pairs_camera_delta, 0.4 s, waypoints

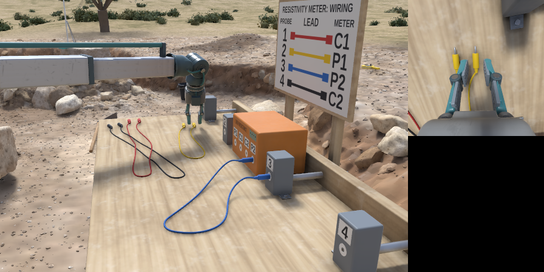R -37 -63 1448, -4 79 61, 99 -3 11, 28. Base. Camera 411, 0 -95 -30

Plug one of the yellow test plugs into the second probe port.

position x=-1 y=+12 z=+9 | base forward=+0 left=+0 turn_left=+0.0
